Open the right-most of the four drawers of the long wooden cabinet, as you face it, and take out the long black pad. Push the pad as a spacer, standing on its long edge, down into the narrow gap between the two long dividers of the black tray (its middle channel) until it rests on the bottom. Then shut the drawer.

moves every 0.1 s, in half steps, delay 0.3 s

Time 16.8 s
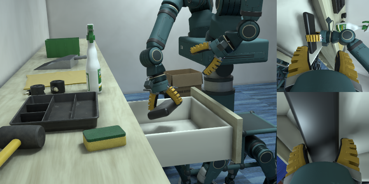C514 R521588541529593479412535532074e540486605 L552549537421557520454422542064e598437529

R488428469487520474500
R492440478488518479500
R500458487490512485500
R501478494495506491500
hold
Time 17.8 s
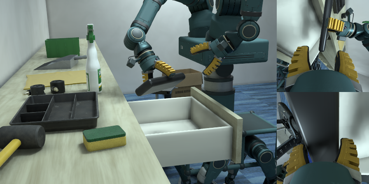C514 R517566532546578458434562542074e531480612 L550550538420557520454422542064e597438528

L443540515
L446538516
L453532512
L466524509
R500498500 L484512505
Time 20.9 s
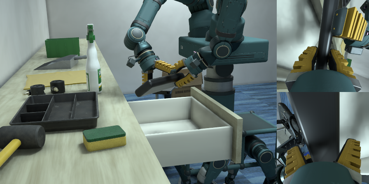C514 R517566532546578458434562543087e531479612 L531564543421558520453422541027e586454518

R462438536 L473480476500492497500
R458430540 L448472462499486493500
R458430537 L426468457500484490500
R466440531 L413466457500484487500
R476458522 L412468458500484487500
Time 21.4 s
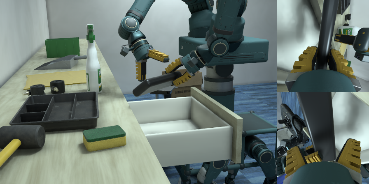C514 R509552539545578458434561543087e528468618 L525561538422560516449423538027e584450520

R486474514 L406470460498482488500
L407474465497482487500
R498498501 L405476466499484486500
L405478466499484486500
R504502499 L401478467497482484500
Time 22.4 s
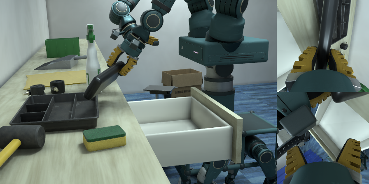C514 R503542544546578458434562543087e526461622 L473548518441580493420443517027e556445534

L409490476493478475500e418552536
L420496478493478472500e420562534
L434498482491478474500e427568531
L446502484491478474500e434576530
L459508487492480478500
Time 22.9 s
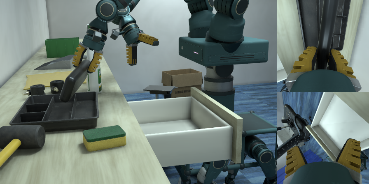C514 R503542544546578458434562543087e526461622 L448545511464591480407464501027e535457543

L467516491495486484500
L479516496495492491500
hold
L499498498
L500498497500500500500
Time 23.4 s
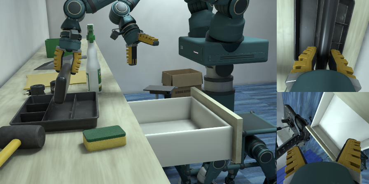C514 R503542544546578458434562543087e526461622 L437547509485595472403481487027e521476550

hold
L500500500
L501508502
L501528502
L500544500
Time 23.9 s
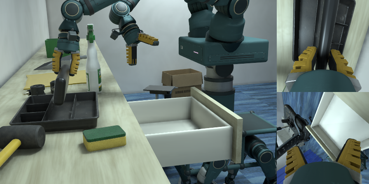C514 R503542544546578458434562543087e526461622 L437548508485595472403481487027e520477551

L499550498
L500546500
L500534500
L500526500
L500522500
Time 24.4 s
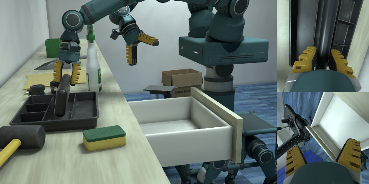C514 R503542544546578458434562543087e526461622 L437558509485595472403481487027e519483550

L500516500
hold
hold
L501508502499500498500
hold
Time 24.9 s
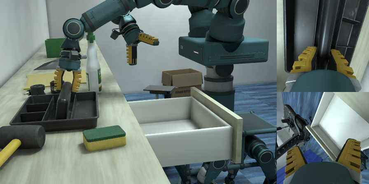C514 R503542544546578458434562543087e526461622 L437562508485595472403480487027e518487550

hold
L500508500499500498540
hold
hold
L500504500500500500500
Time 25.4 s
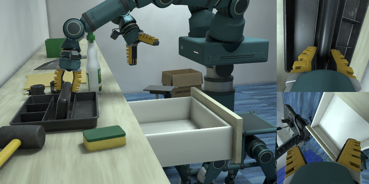C514 R503542544546578458434562543087e526461622 L437562508485595472403480487027e518487551

hold
hold
L503488503
L505470509
L507450515
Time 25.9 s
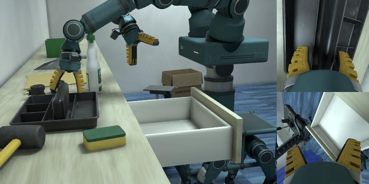C514 R503542544546578458434562543087e526461622 L437564509485595472403481487063e518487551

L510438518
L510442515
L509452514
L504468512
hold
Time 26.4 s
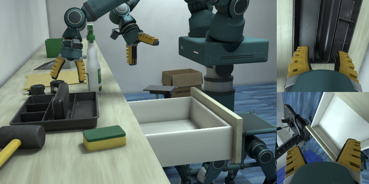C514 R503542544546578458434562543087e526461622 L439551512485595471403480487063e521474551

hold
hold
hold
L521506494500508500460
L544516485501518502460
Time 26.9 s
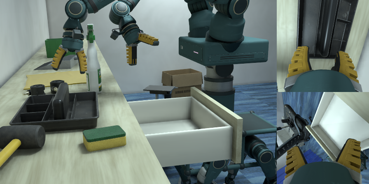C514 R503542544546578458434562543087e526461622 L440547513485595472403481487063e522470551

L573520479503526503460e551446464
L593522484503532503500
L604522488501532504500
L606520488501528504460
L605518489501524504475
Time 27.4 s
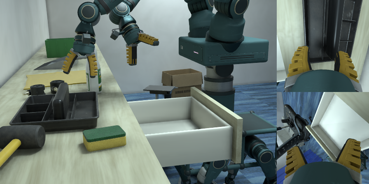C514 R503542544546578458434562543087e526462622 L454551510479595476402479504045e532460544

L605518492502524506500
L607516495501522507500
L607516495498520507500
L606516497498520507500
L608516497499518506500
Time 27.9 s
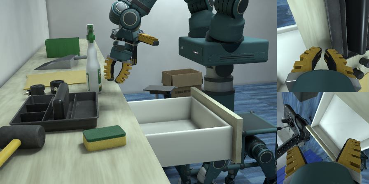C514 R503542544546578458434562543087e526462622 L483556508468593482408473527000e551447536

L607516498499516508500
L605518499499518508500
L607518501496518508500e540490488
L608520500496516508500
L607520501495514509500
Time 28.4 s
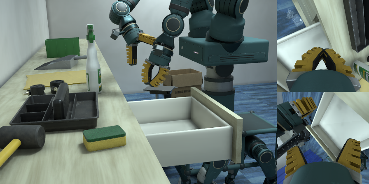C514 R503542544546578458434562543087e526462622 L512560507458590486416468543000e563440534

L605522502496514511500
L602522502496514511500
L606526504493514511500
L603530504492514512500
L601532503492514512500
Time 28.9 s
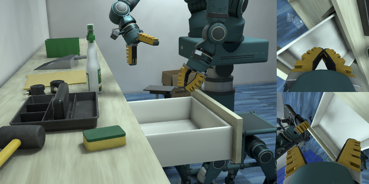C514 R503542544546578458434562543087e526462622 L541566508448585489426463556000e573442529

L601538503490514513500
L598544503489516514500
L592552502487516516500
L588560503484514518500
L575570503481512521500
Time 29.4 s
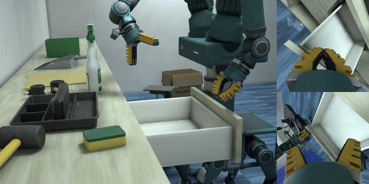C514 R503542544546578458434562543087e526462622 L569575509437577489440461569000e584455518

L555576501480512519500
L533568502481510515500
L514548501488506510500
L504524499494502505500
L502508499
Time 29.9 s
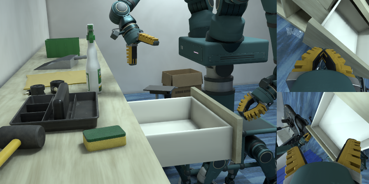C514 R503542544546578458434562543087e526462622 L587594509424563485455465582000e598483508

hold
hold
L476500496
L452500492
L427500490
L413500485
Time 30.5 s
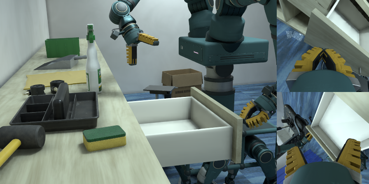C514 R503542544546578458434562543087e526462622 L587597509422561484457466584000e599487507

L398498482
L395498482
L395498482
L398498482
L398498482498500501500
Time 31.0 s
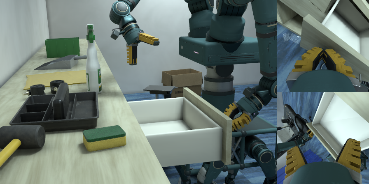C514 R503542544546578458434562543087e526462622 L566597506422561485457466583000e587484508

L395498482
L392498482
L394498483
L398498482
L398500482
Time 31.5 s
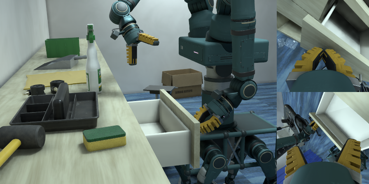C514 R503542544546578458434562543087e526462622 L540597501422561484457467584000e574483510

L395500482
L396498484
L405498484
L417498487
L437500489
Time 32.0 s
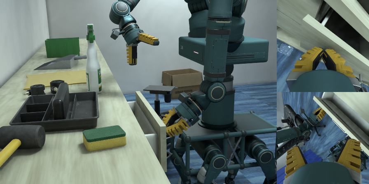C514 R503542544546578458434562543087e526462622 L514597496422561484457466584000e562485514

L451500491
L461500493
L464498493
L473498496
hold
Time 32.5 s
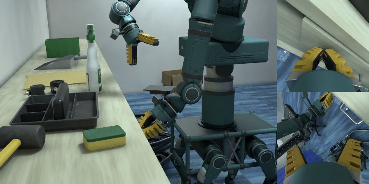C514 R503542544546578458434562543087e526462622 L497597494422561484457466584000e556487516

hold
hold
L504488502500500500540
L519474505500500500540
L545462507500498500540
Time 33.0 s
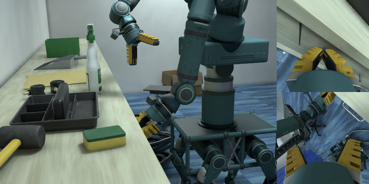C514 R503542544546578458434562543087e526462622 L494597493422561484457466584000e555488517

L562454509500498500540
L563454511500500500540
L553458511500502500540
L542468507500502500520
L528480506
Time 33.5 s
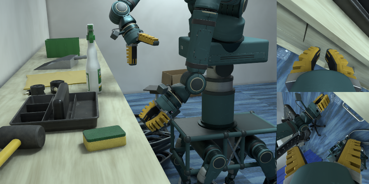C514 R503542544546578458434562543087e526462622 L506587496422561484456466583040e561475516

L515490503
hold
hold
hold
hold
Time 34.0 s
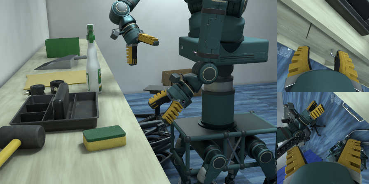C514 R503542544546578458434562543087e526462622 L512581497422561484457467584061e565470516

hold
hold
hold
hold
hold
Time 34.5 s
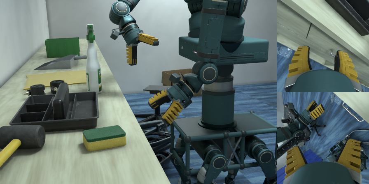C514 R503542544546578458434562543087e526462622 L512582497422561484457466584061e565470516

hold
hold
hold
hold
hold
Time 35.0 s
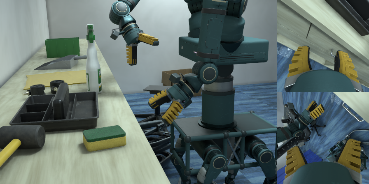C514 R503542544546578458434562543087e526462622 L512582497422561484457466584061e565470516

done
